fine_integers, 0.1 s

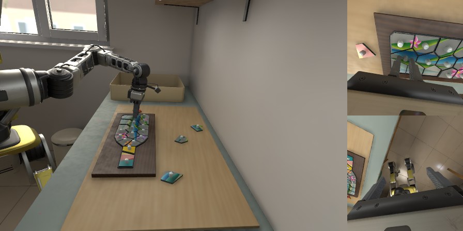R 320 -118 331, 0 0 -100, 0 -100 0, 110. L 124 508 49, -9 -9 -99, 69 -73 0, 22. Base. Camera 856 -6 431, -63 67 -39, 70 71 7
32015,-11821,33126,-31415,-4,3,11000,12356,50767,4902,28713,11394,-1729,2173,0,0,0

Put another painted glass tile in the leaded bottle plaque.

32012,-11832,33126,-31414,-4,3,11000,13052,50882,6402,28549,11764,-1718,2173,1,-3,-1
